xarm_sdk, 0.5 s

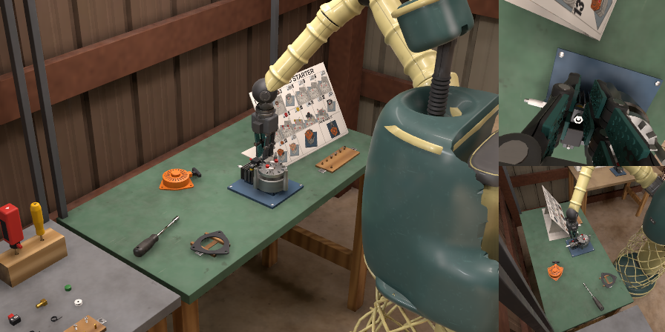R 736 -239 108, -1 -1 -100, -100 3 1, 15. Base. Camera -510 1472 1279, 53 -69 -50, -79 -61 0
arm.set_servo_cartesian([735.8, -239.0, 108.3, 179.4, -0.4, -91.6])
arm.set_gripper_position(116)
base.move(0.0, 0.0, 0.0)

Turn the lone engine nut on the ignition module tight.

arm.set_servo_cartesian([736.1, -239.6, 108.7, 179.7, -0.2, -91.7])
arm.set_gripper_position(102)
base.move(0.2, 0.0, 0.0)
